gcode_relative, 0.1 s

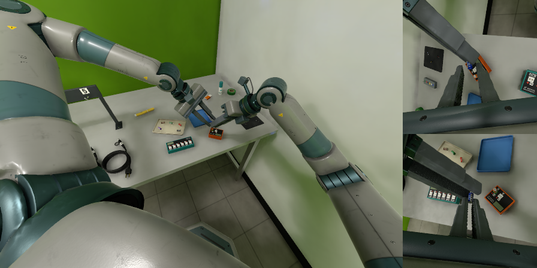R 525 179 138, 2 62 -78, 73 -54 -41, 8. L 539 207 136, 34 -47 -81, -81 29 -51, 26. Camera 125 38 550, 59 31 -75, 46 -89 0

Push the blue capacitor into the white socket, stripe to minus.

T1 G91 G1 X-0.7 Y-1.9 Z0.6 A0.0 B0.0 C0.0 S0.5
T2 G91 G1 X0.0 Y3.8 Z1.0
